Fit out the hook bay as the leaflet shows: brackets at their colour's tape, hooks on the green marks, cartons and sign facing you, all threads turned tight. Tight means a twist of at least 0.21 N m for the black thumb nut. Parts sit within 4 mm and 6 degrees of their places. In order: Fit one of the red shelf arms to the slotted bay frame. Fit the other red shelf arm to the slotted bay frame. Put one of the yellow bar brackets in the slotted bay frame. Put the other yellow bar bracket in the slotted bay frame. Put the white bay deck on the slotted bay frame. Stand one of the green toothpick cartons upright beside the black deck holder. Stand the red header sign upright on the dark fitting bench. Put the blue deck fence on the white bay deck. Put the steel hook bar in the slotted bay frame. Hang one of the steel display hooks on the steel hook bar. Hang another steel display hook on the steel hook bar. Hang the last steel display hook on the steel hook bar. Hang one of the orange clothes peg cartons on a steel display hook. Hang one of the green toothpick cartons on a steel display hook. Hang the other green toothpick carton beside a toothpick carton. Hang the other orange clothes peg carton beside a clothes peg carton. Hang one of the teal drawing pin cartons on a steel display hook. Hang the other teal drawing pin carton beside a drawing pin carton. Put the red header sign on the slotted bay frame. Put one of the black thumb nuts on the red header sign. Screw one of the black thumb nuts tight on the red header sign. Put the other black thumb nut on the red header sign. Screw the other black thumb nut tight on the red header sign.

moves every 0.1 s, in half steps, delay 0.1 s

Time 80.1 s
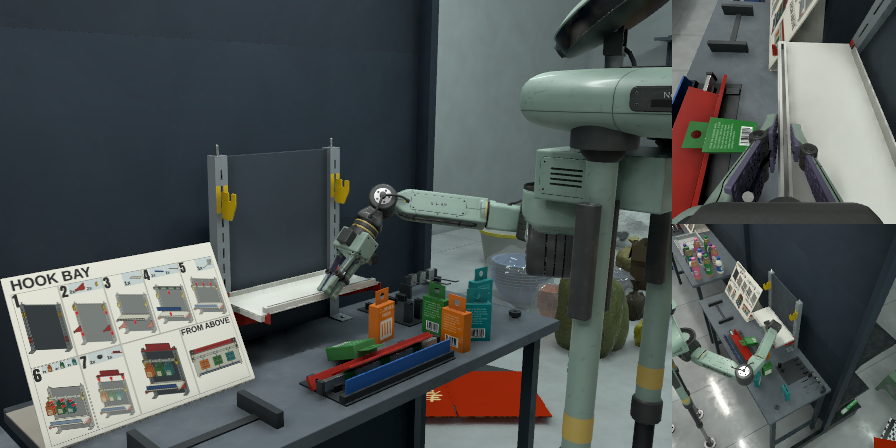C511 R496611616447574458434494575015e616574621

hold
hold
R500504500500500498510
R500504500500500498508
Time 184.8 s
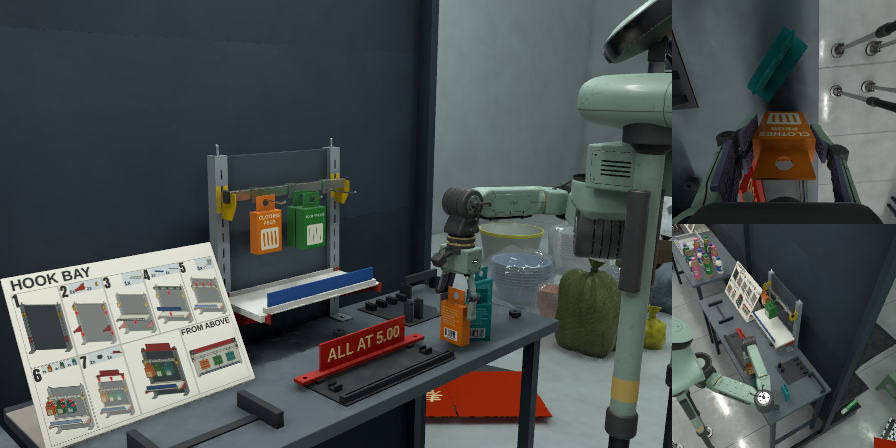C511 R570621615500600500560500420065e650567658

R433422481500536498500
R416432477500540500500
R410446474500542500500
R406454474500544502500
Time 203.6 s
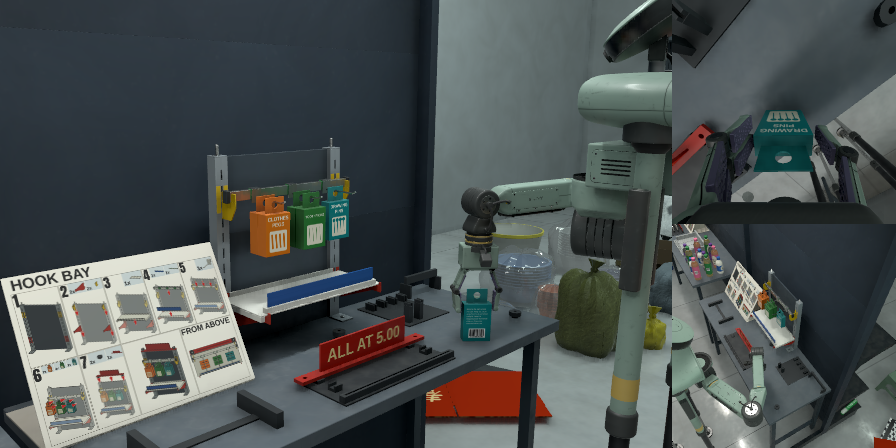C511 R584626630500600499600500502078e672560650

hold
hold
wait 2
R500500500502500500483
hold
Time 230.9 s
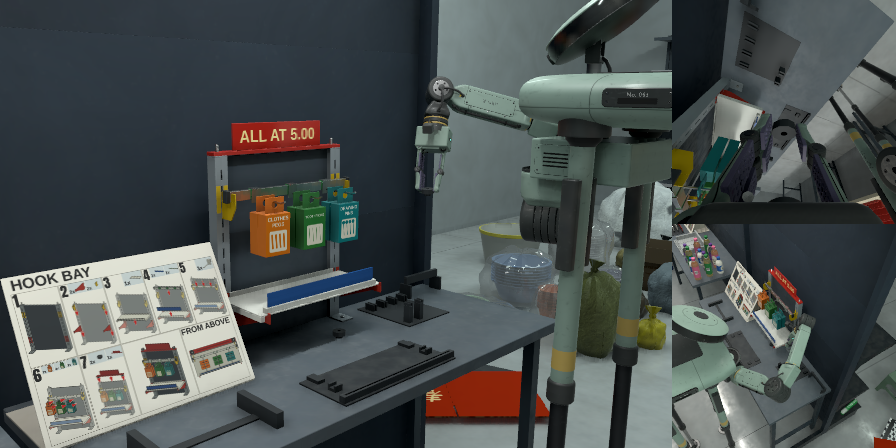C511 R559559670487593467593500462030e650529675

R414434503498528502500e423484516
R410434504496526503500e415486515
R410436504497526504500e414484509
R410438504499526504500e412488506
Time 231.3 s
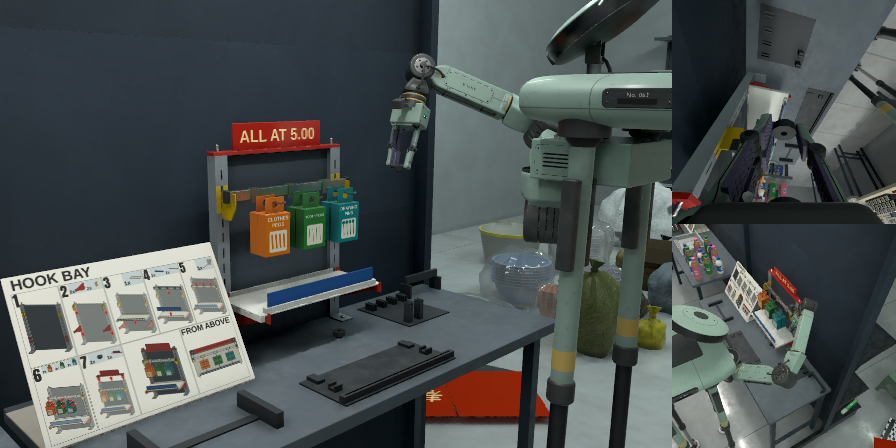C511 R539542671478592469581500442030e633526679

R410442506499524504500e409486500
R406442506497522504500e406480492
R406446506497520504500e400486489
R406452506498516502500e398484479
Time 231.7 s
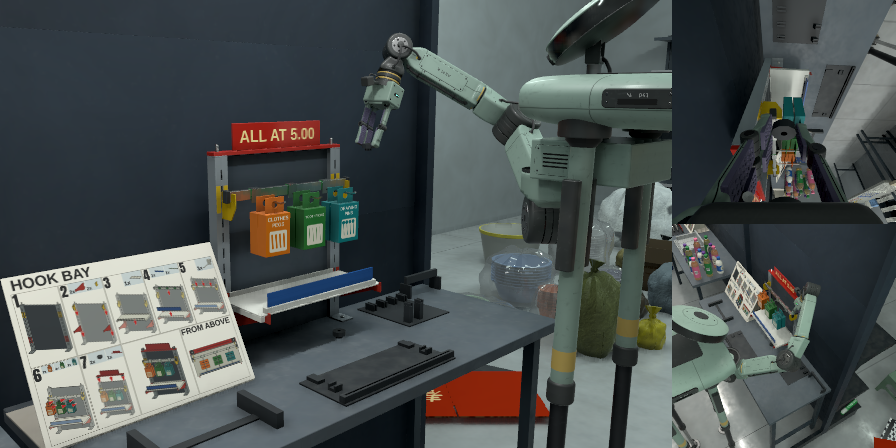C511 R522531672471591471572500430030e613522679

R410460506500512502500e403480468
R428478506e428484471
R452496504
R476506505500502502500
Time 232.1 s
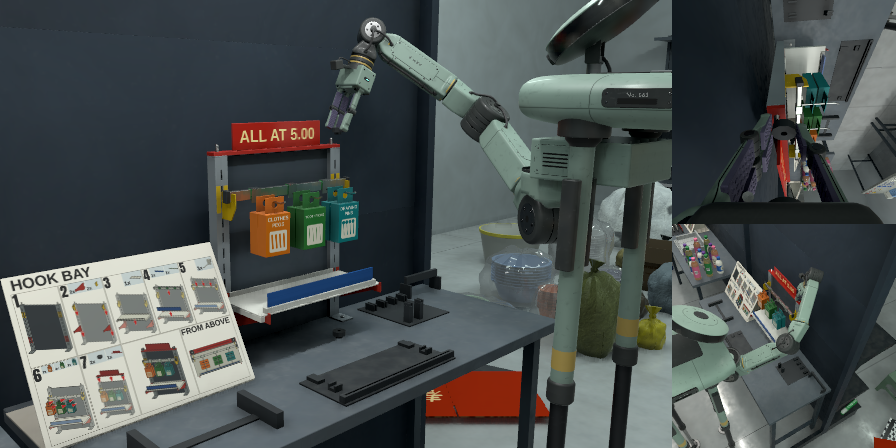C511 R502521673468590472564499423030e593518673

hold
hold
hold
hold
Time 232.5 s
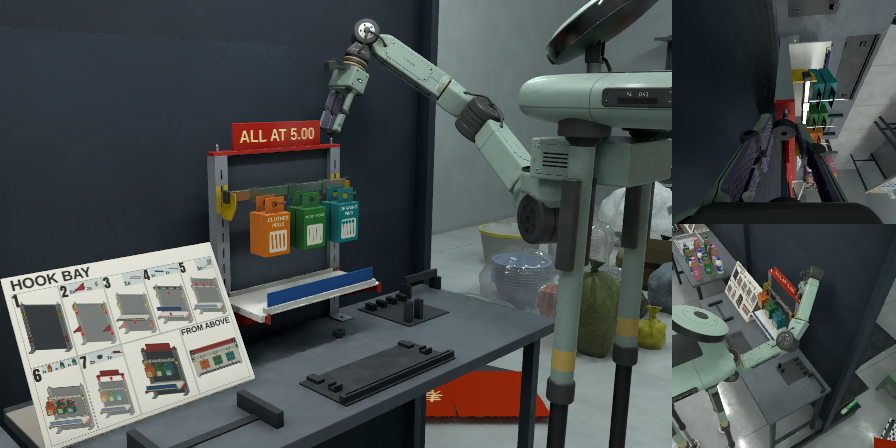C511 R499521673467590472563500423030e591519673

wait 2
R502506498
R501512496
R502512498
R500510500
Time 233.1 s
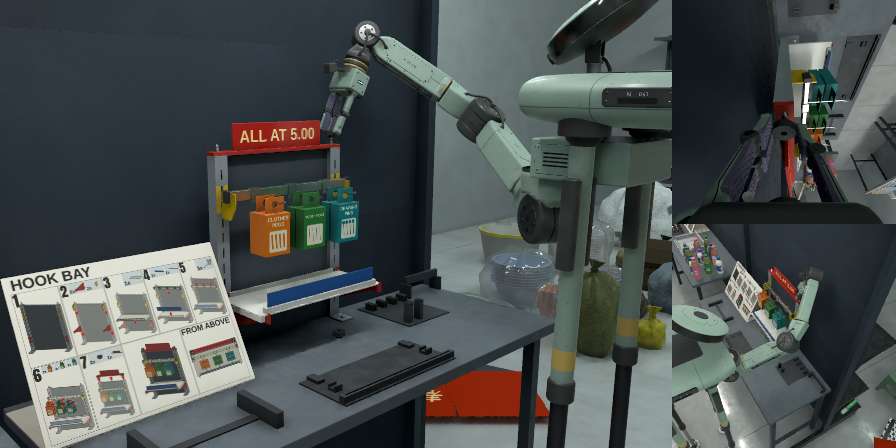C511 R499523673467590472563500423030e592519673

R500506500
hold
hold
hold
R500508500
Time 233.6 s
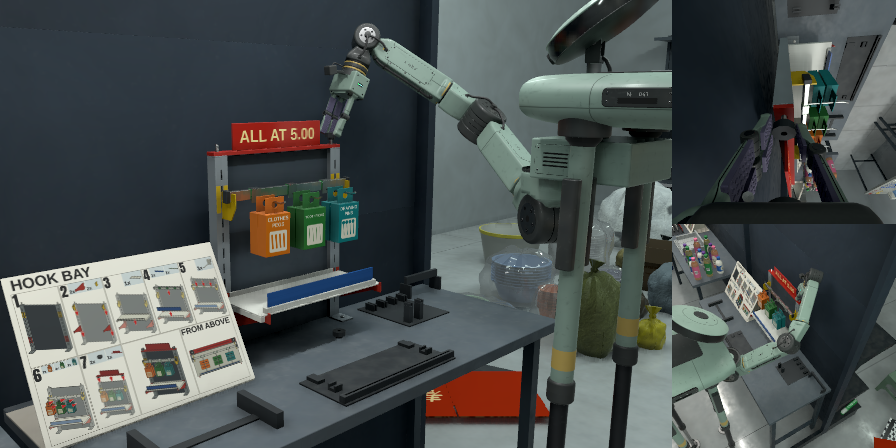C511 R499524673467590472563500423030e592520674

R500514500
R500512500500506500500
R500506500500512500500
R500504498500520500500e515506506
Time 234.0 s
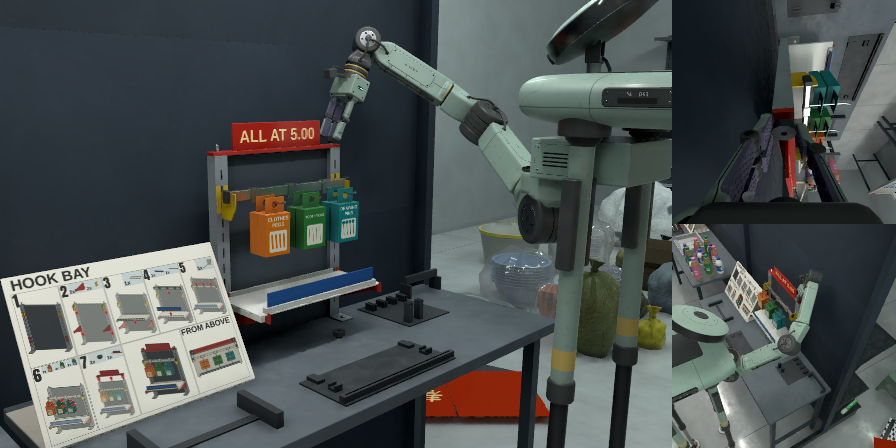C511 R499526673466590473561500421030e594521675

R500504498500526500500e515512510
R500504498500530500500
R500504498500528500500e515506508
R500504498500522500500
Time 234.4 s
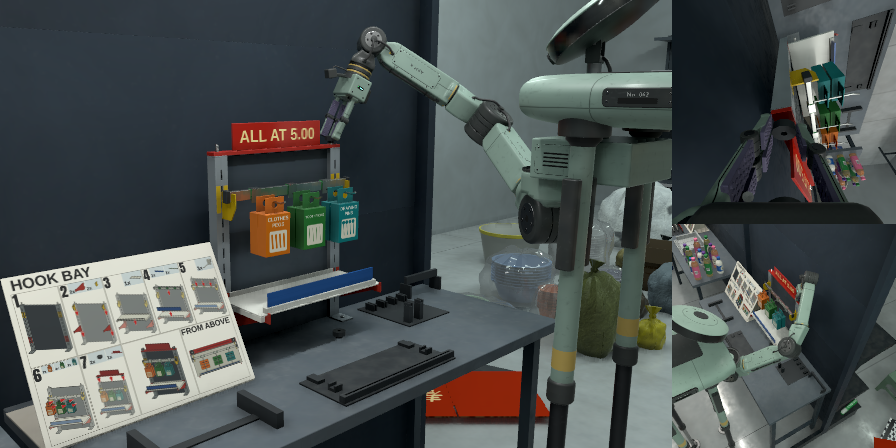C511 R499526673461590481545500410030e597521676

R500504498500514500500e501512506
hold
hold
hold
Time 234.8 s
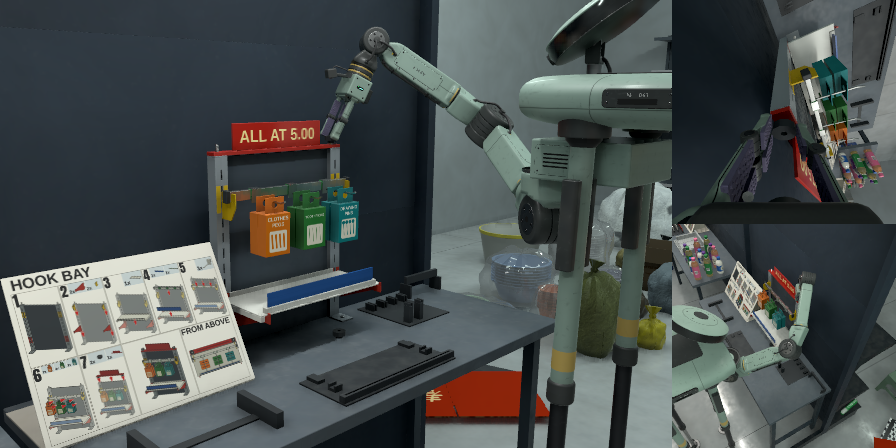C511 R499526672459590484537500407030e598523677

R500504500500500500510
R500504500500500500507
hold
hold
hold
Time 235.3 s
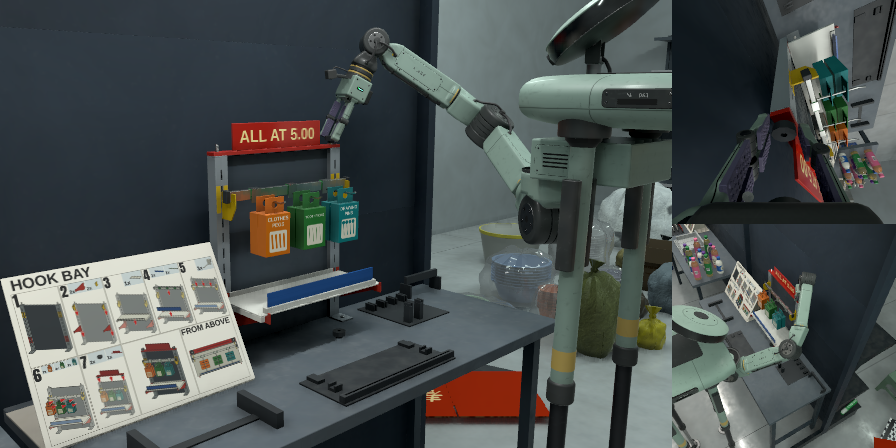C511 R499527672459590484537500407037e598523678

hold
R500500500500492498500
R498502498500486500500
R482502486500490500500
R477500479
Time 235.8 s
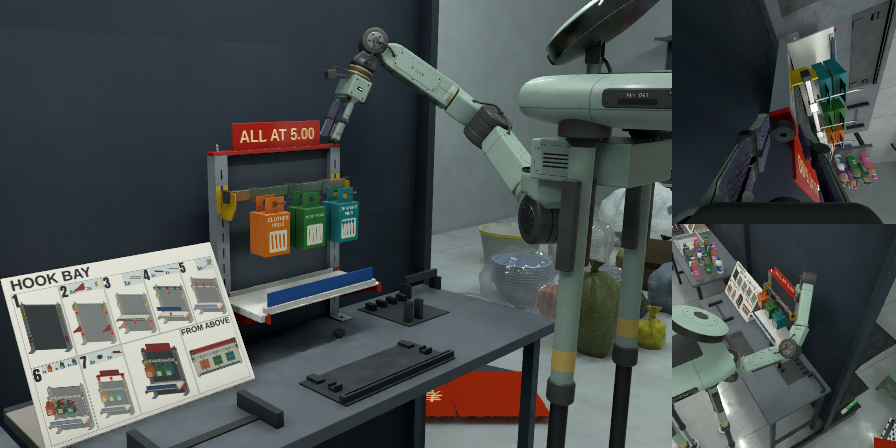C511 R499527672460590482542500409037e597524678

R514500498
R556500525
R553500531
R513498522
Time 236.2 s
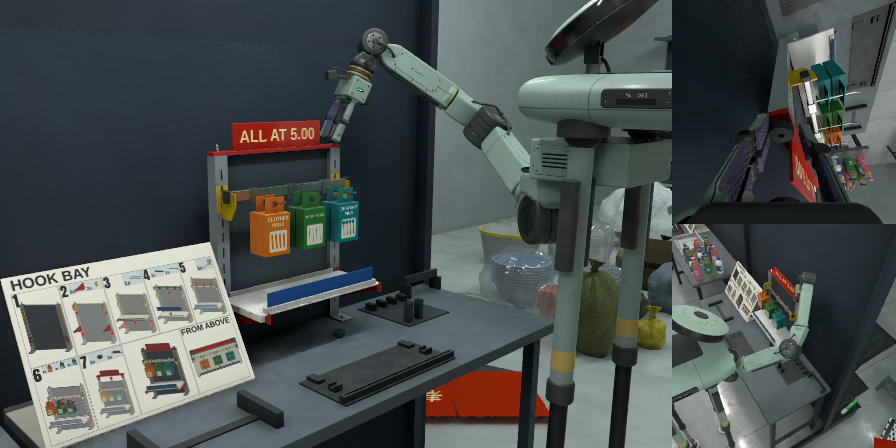C511 R499527672461590482543500410038e599524678

R457500496
R430502473
R449502468
R493502479
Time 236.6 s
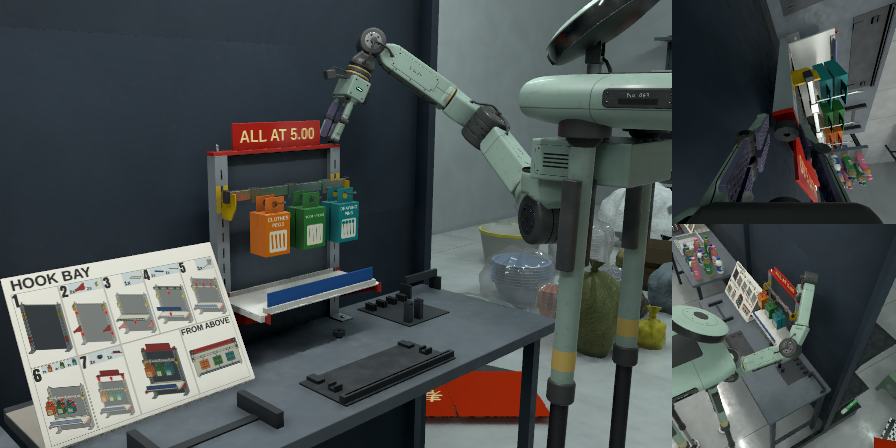C511 R496527672461590481543500410037e594524677

R543498504
R570498527
R551498532
R509498521
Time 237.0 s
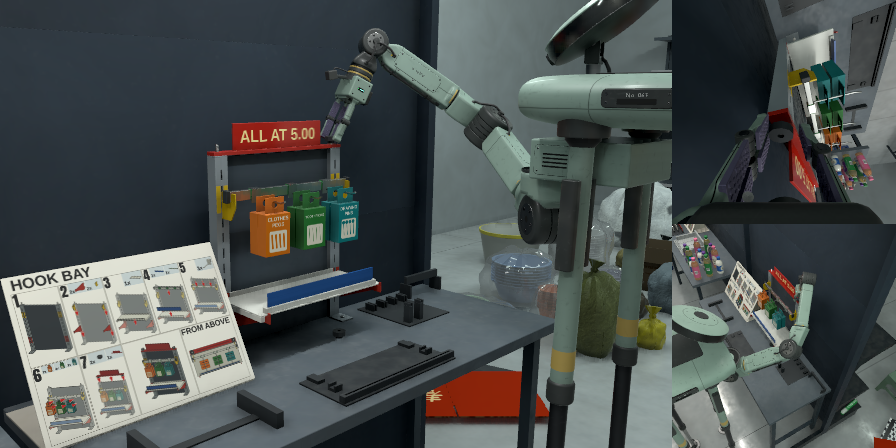C511 R500527672461590482543500410038e599524678

R457500496
R430502473
R449502466
R491502477
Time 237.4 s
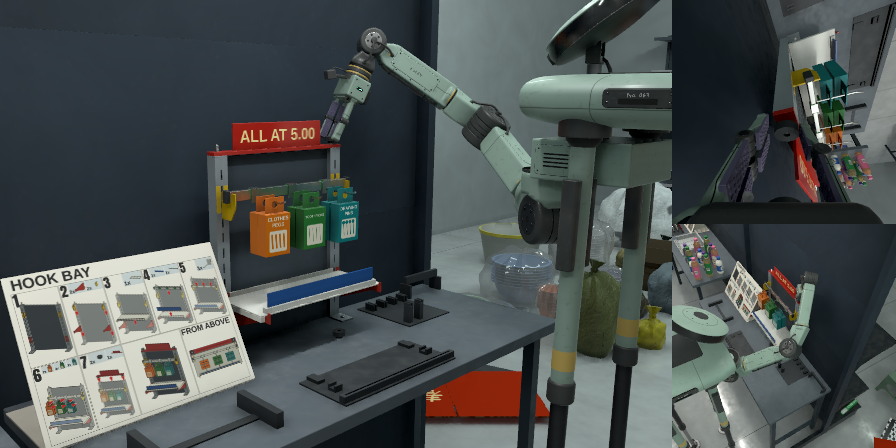C511 R497527672461590481543500410038e594524677

R543498506
R568498529
R553498531
R509498521
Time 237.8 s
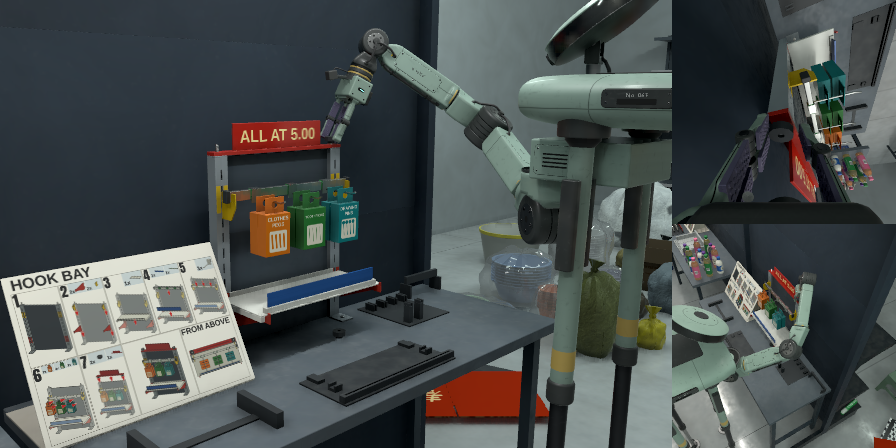C511 R500527672460590482543501410038e600525678

R457500496
R430502473
R451500468
R493502477
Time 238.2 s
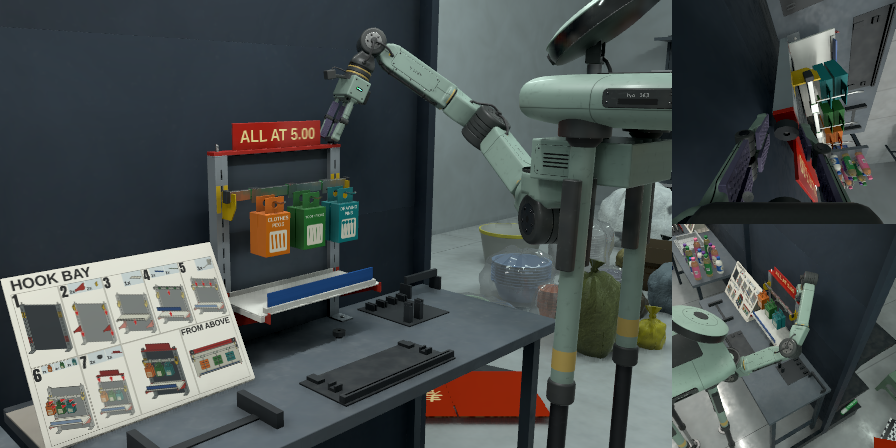C511 R497527672461590481543500410038e594524677

R541500505
R568498529
R551498532
R509498521
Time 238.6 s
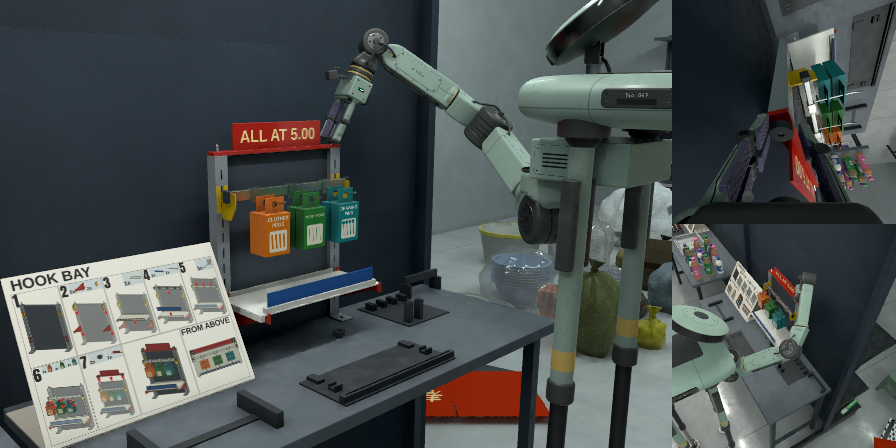C511 R499527672460590482543501410038e599525678

R457502496
R432502471
R451500468
R491502477
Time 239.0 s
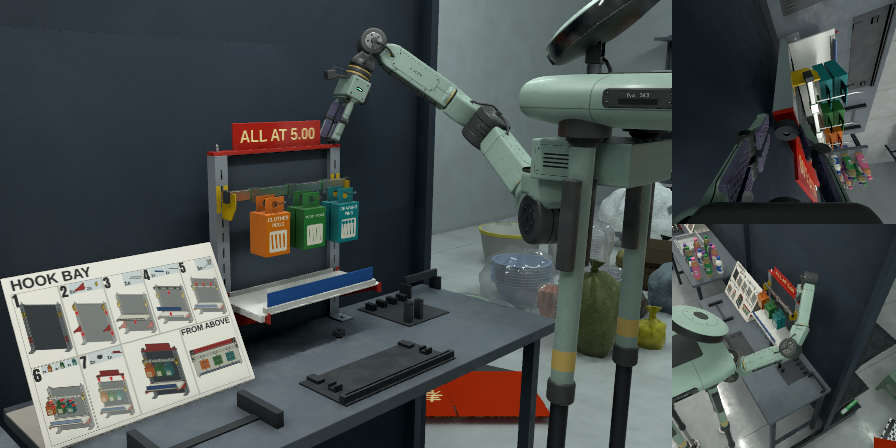C511 R497527672461590481543500410037e594524677

R541500505
R568498529
R553498533
R509498521
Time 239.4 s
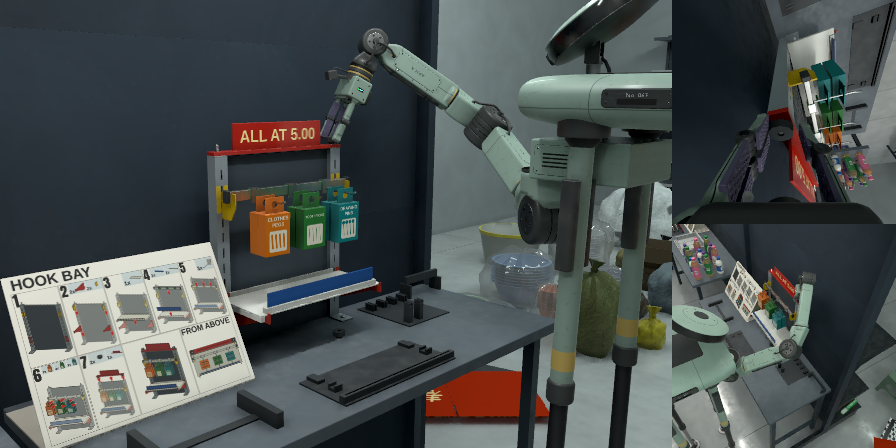C511 R499527672460590482543501410038e599524678

R457500496
R430502471
R449500466
R493502479
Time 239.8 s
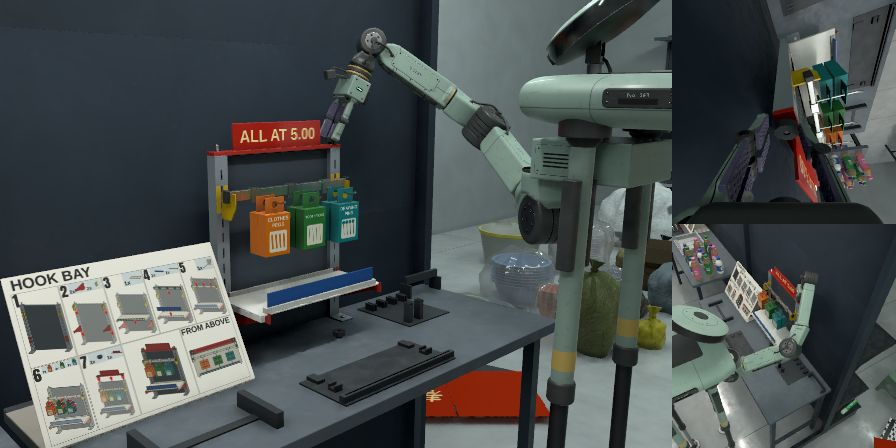C511 R496527672461590481543500410037e594524677

R543500506
R568498529
R553498531
R509498521
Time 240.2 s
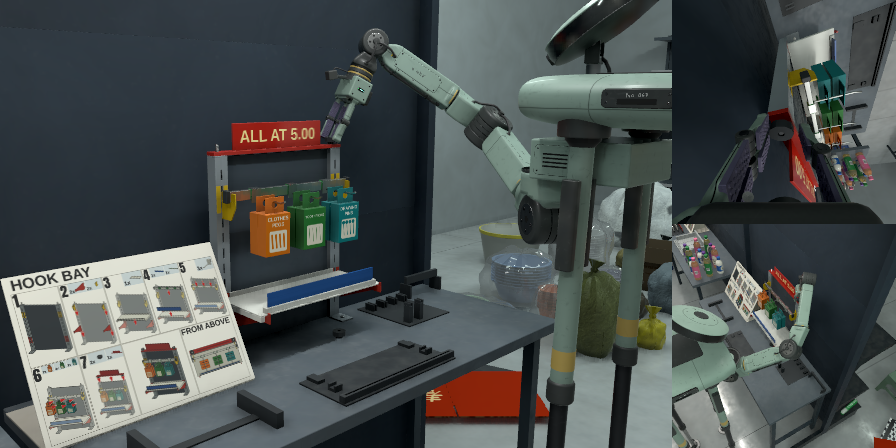C511 R502527673460590482542501409037e600524678

R457500496
R432502471
R449500466
R491502479
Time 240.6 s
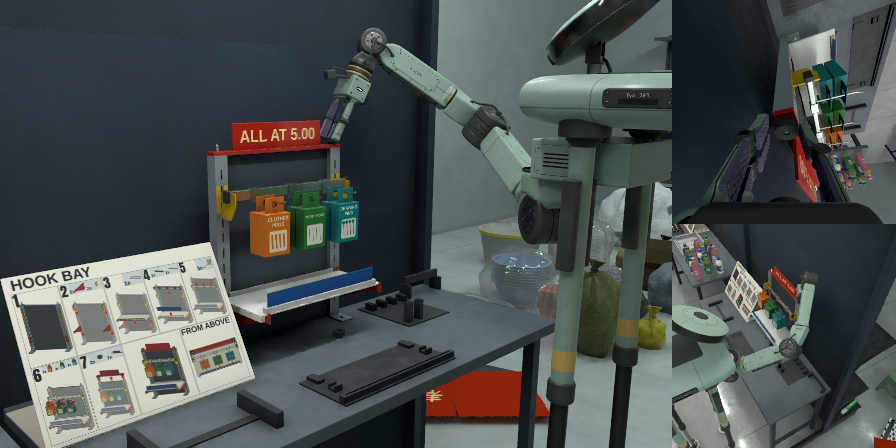C511 R499527673461590481543500410038e594524677

R541500505
R568498527
R553498531
R513498522
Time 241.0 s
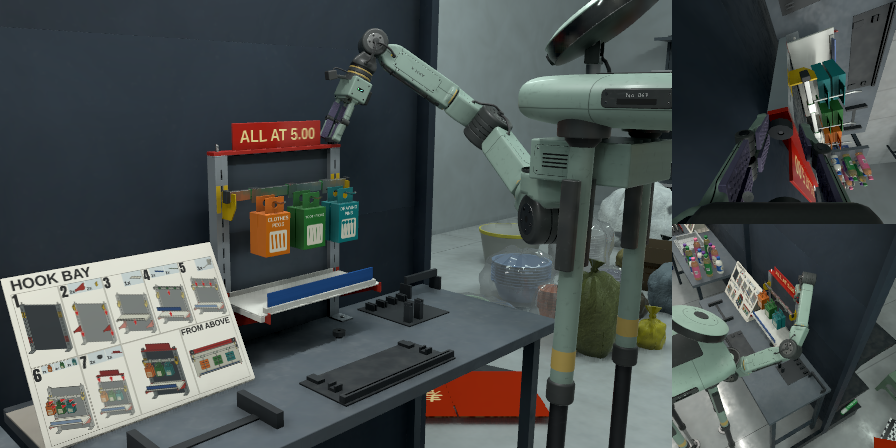C511 R501527673460590482543501410038e599524678

R459500495
R430502471
R445502465
R480504472
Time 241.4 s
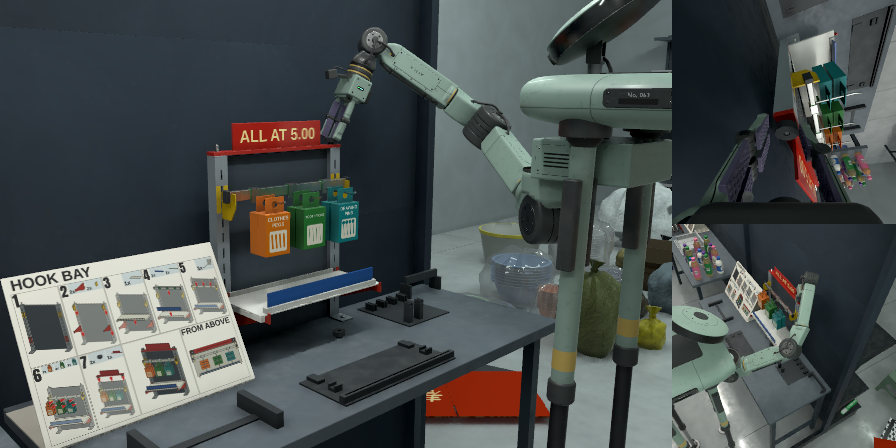C511 R497526673462590481544499410037e594524677

hold
R506498497
hold
hold
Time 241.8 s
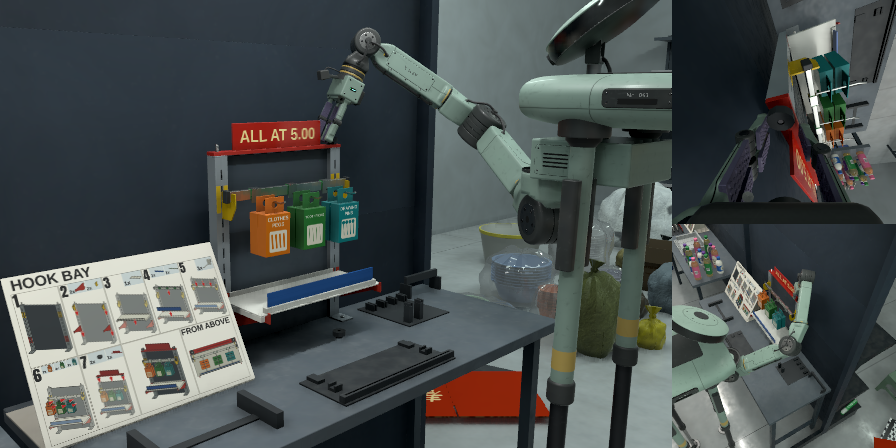C511 R495527669460590482543500410037e593523676

R540498515
R571498531
R557498535
R513498524
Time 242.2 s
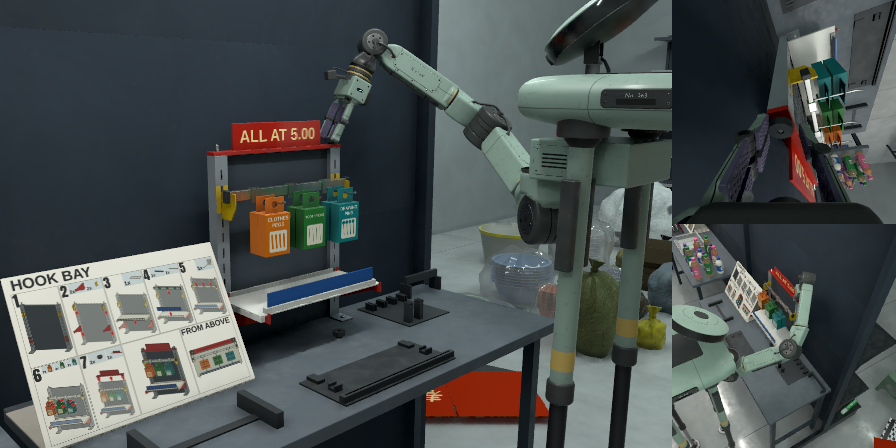C511 R501527672460590482543501410038e599524678

R457502498
R430502471
R443500463
R482506474
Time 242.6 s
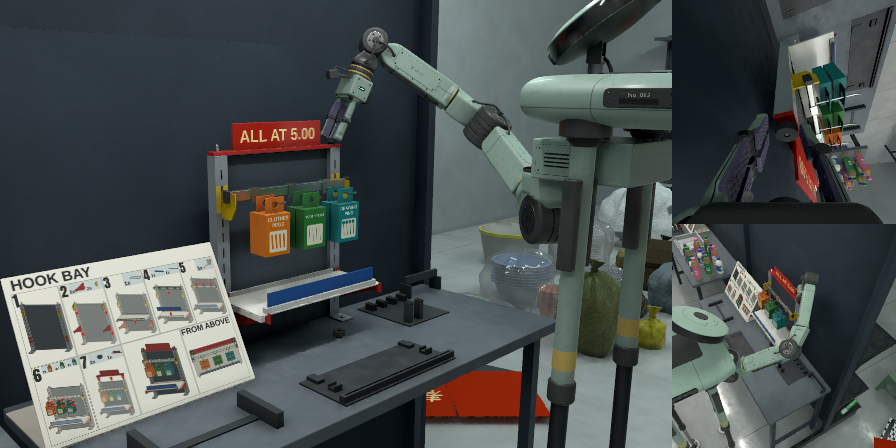C511 R498526673461590481544499410038e594524677

R541502505
R573496531
R555496533
R517498524
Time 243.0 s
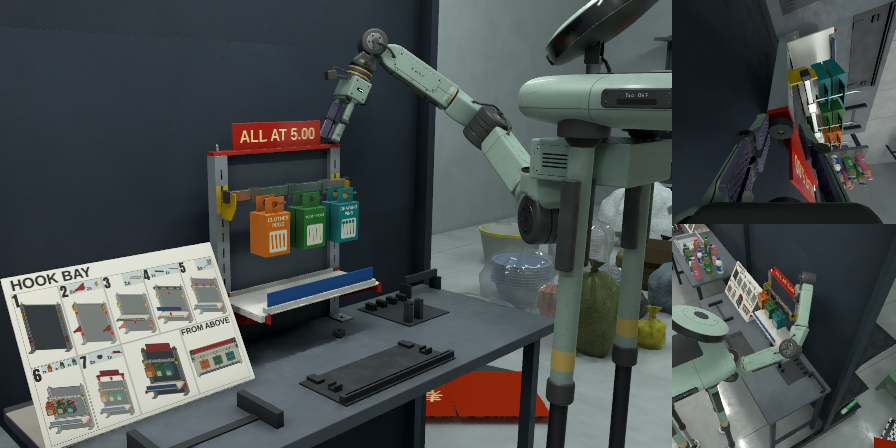C511 R500527672460590482543501410038e599525678

R461500497
R432502475
R463500479
R506504497
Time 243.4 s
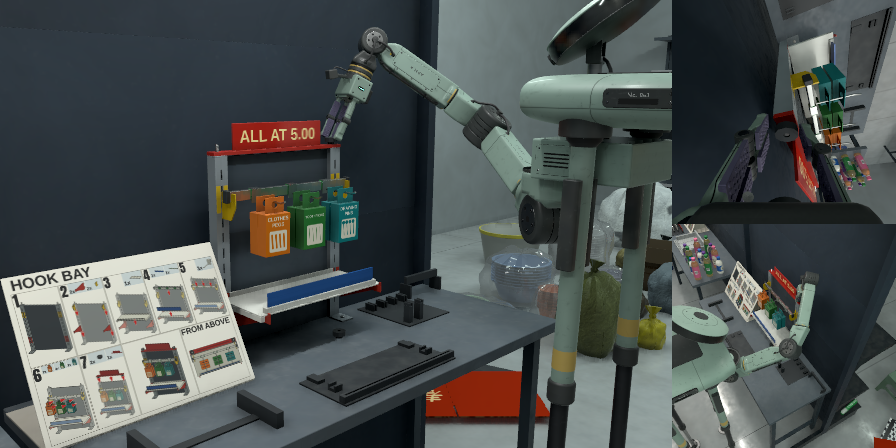C511 R498526673462590481544499410038e594524677

R527500506
hold
hold
hold
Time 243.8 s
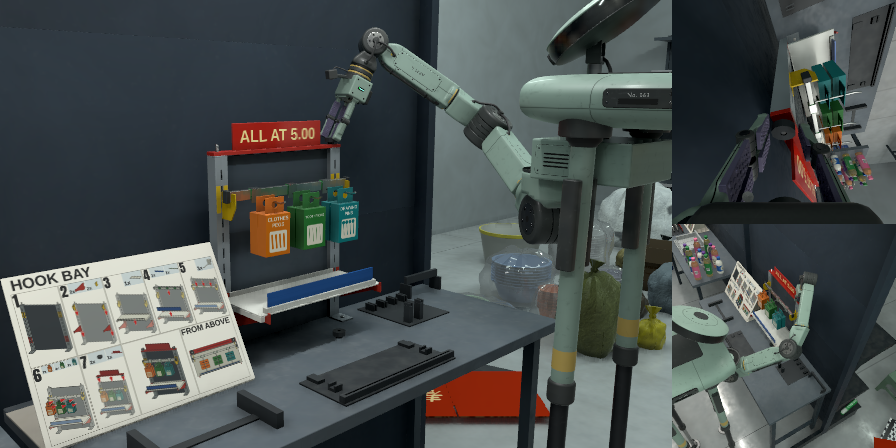C511 R499527672460590481543500410037e597524678

R500500502500512500500
R502500500500524500500
R502500498500530500500e513502504
R500500498500528500500e501508506
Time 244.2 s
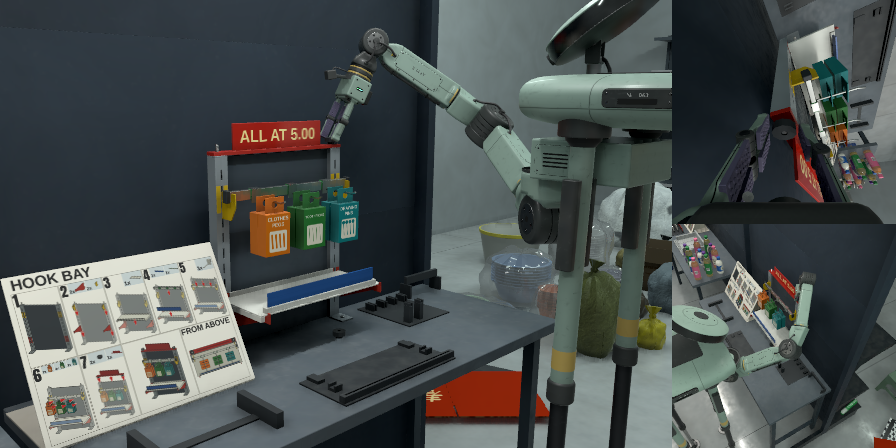C511 R499527673460590484537500407037e599523677

R500500500500518500500
hold
hold
hold
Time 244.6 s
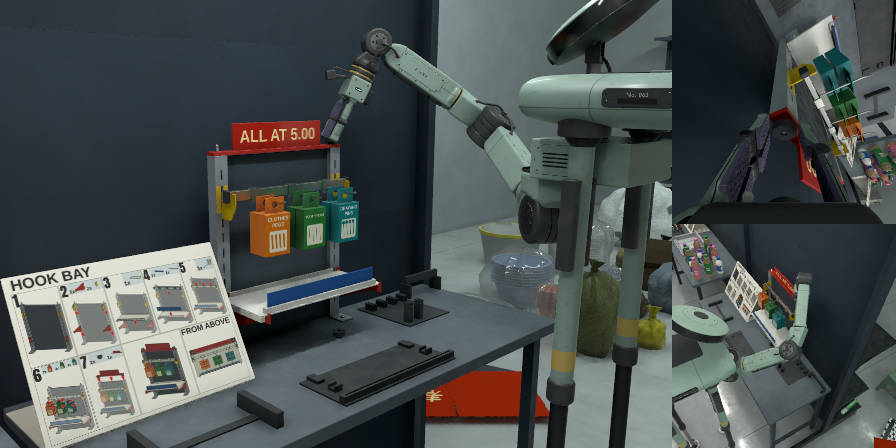C511 R499527672457590491522500402037e599524678

R498500500500500500483
hold
hold
hold
hold
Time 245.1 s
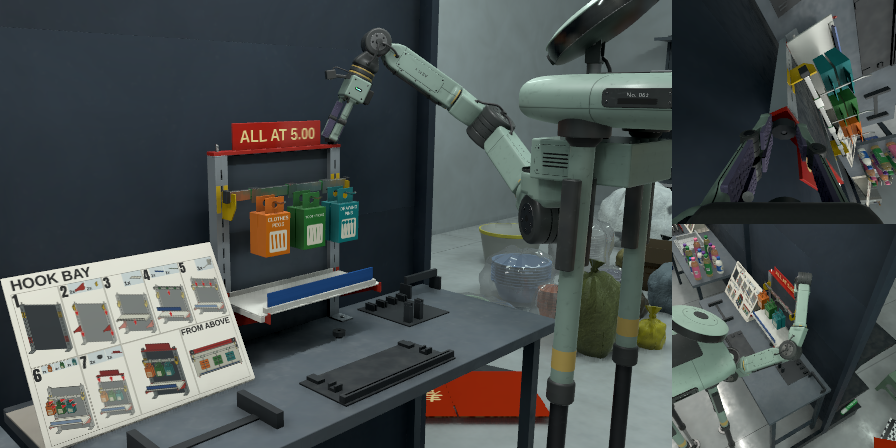C511 R499527672457590491522500402030e599524678

hold
hold
hold
R500500500500512500500
R502500498500522500500
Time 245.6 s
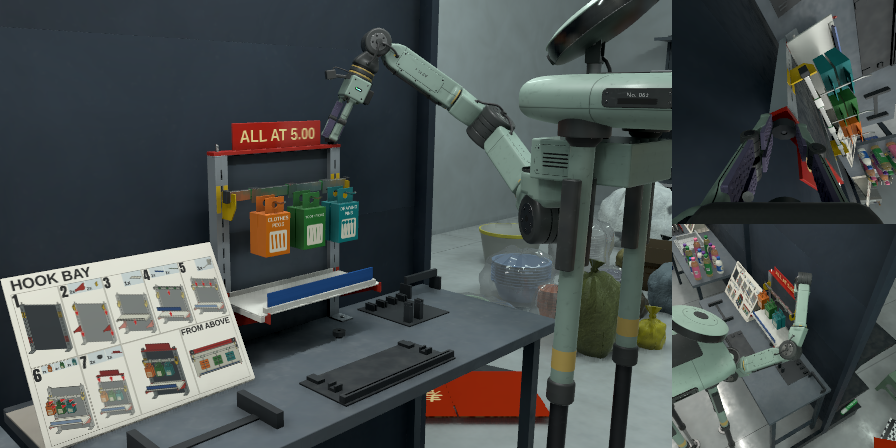C511 R499527672457590491522500402030e599524678

R502500498500528500500e502502502
R502500498498530500500e495510505
R500500498498528500500
R500500498498526500500
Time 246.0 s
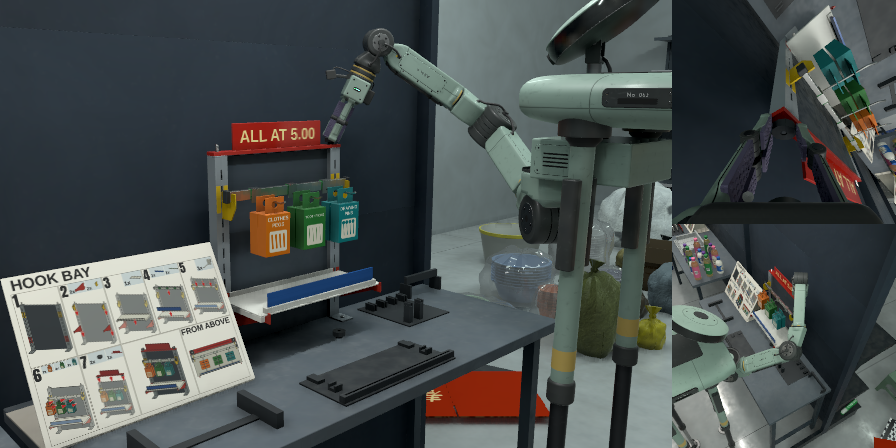C511 R499527672456590498505501400030e600524678

R500500500500518500500
hold
hold
R500500500500502500510
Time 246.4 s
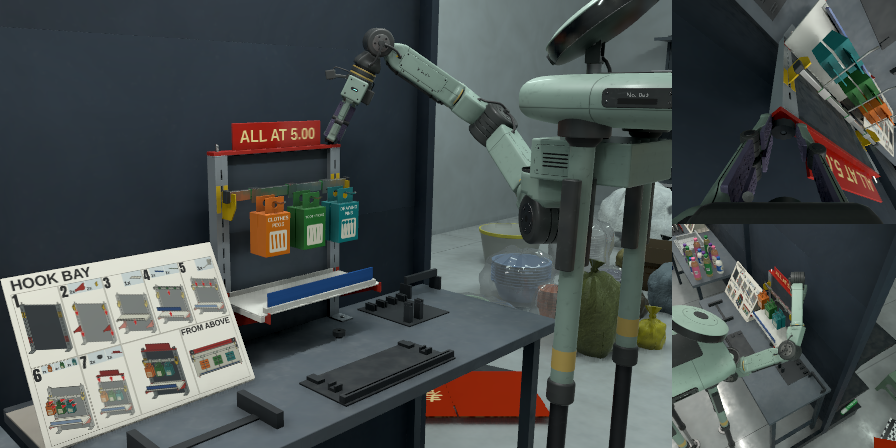C511 R499527672456590503493500400030e600522678

R500500500500502500507
hold
hold
hold
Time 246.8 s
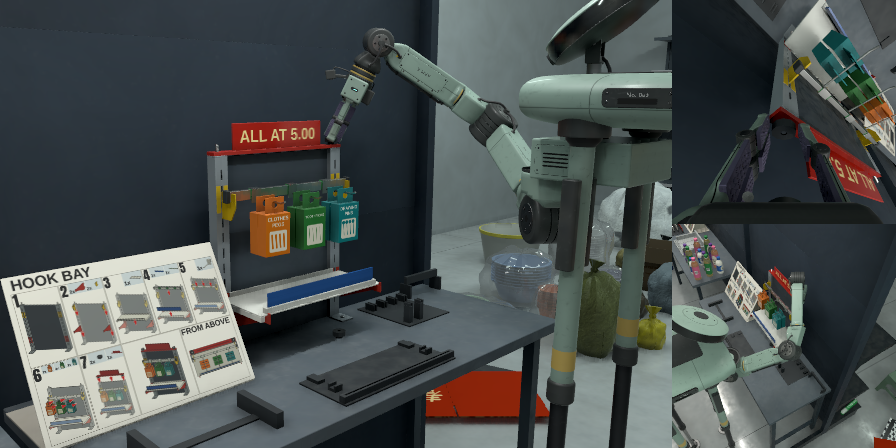C511 R499527672456590504492500400036e601522678

hold
R502476500500484500507
R503454496502470500500
R511458476506470499500
R522482453512478500500
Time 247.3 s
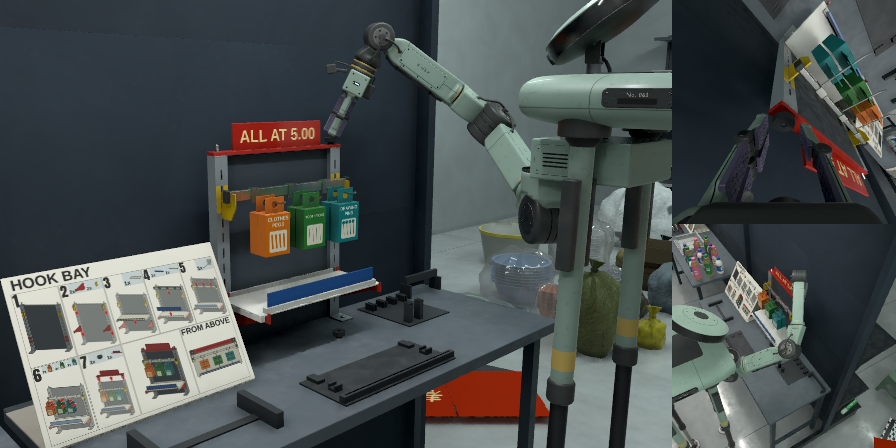C511 R500522671456590499503501400043e599521676

R531512429520478499500
R537534416524474499500e528510510
R537550410528470498500
R535556413530468498500
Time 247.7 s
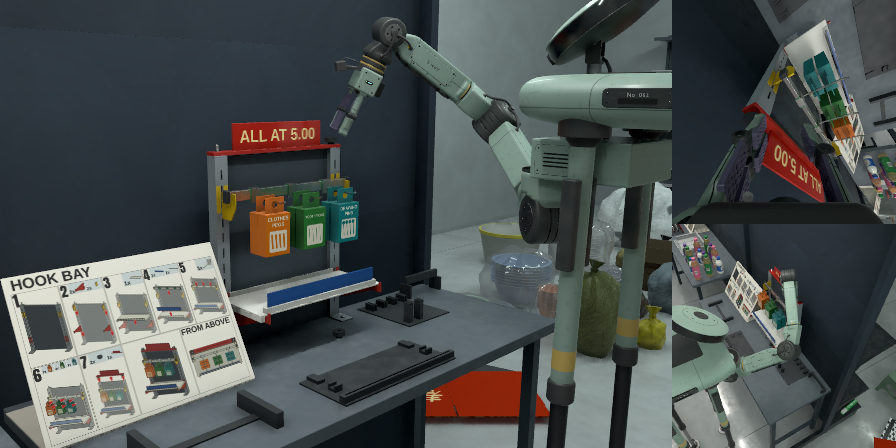C511 R506523657456590504521514403044e603521677

R533562413530464496500
R531566413531462494500
R527570418533462494500
R524572420535462491500e473500497
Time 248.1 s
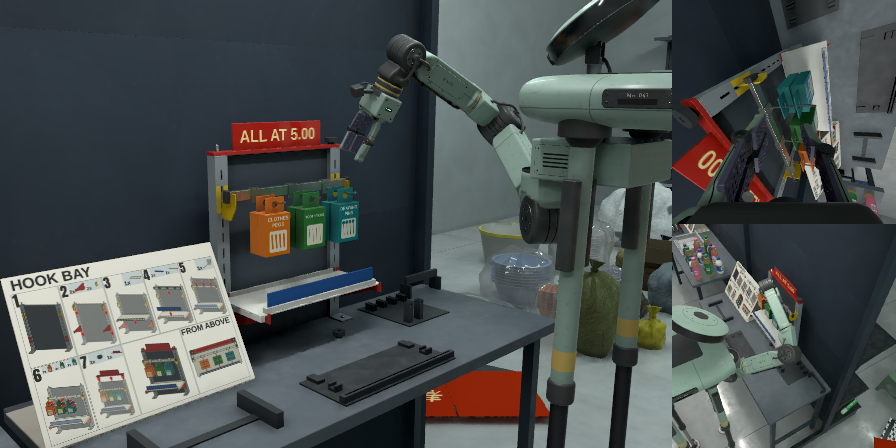C511 R512534641456589512542533415044e606522678

R522578420537460489500e443516499
R516580425537458487500e434512493
R513582430537460487500e441492480
R513584434539460487500e428496475
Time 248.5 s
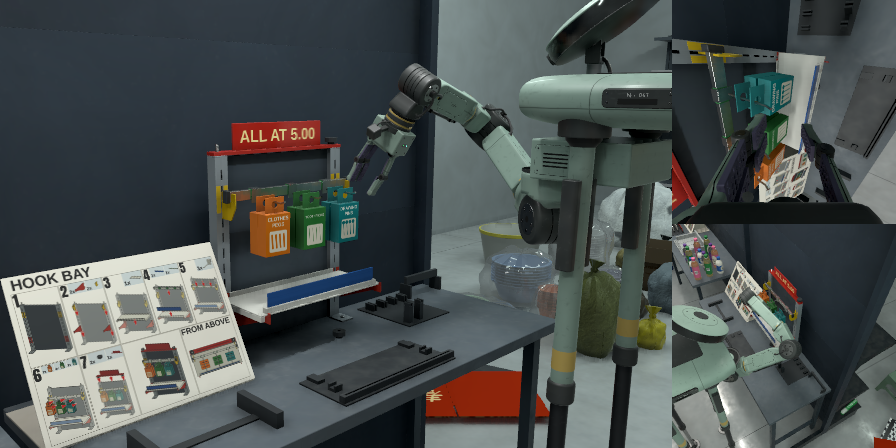C511 R517551624456586524565549442044e596523677

R510590436540460485500e409508470
R504596441538460481500e410500460
R501598449538462481500e407508454
R498598458536464481500e403526454
